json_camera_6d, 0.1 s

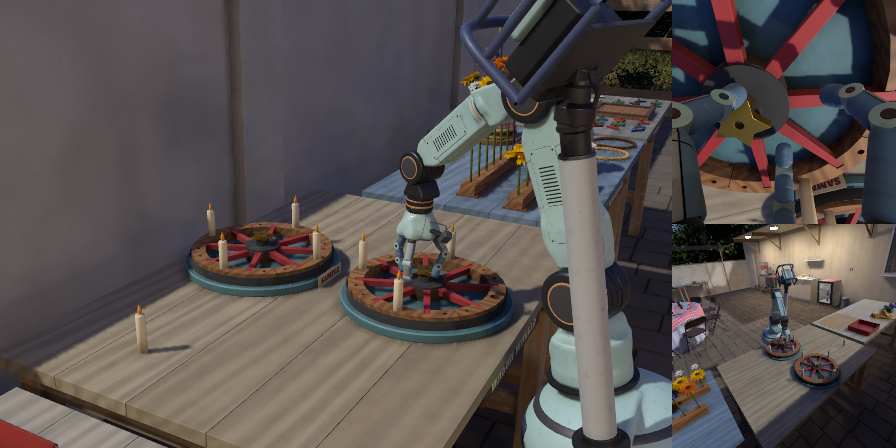R 181 109 1655, -2 94 34, -100 1 -9, 70, tips 0 -44 147, 37 21 147, -37 21 147. Base. Camera 753, 1 -94 -34
{"arm": {"position": [0.181, 0.109, 1.655], "rotation": [0.086, 0.344, -0.935, -0.996, 0.013, -0.086], "gripper": 0.070, "thumb": [0.000, -0.044, 0.147], "index": [0.037, 0.021, 0.147], "middle": [-0.037, 0.021, 0.147]}, "base": [0.000, 0.000, 0.000]}

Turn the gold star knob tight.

{"arm": {"position": [0.185, 0.107, 1.660], "rotation": [0.086, 0.344, -0.935, -0.996, 0.014, -0.087], "gripper": 0.063, "thumb": [0.000, -0.043, 0.147], "index": [0.032, 0.019, 0.147], "middle": [-0.033, 0.019, 0.147]}, "base": [0.000, 0.000, 0.000]}
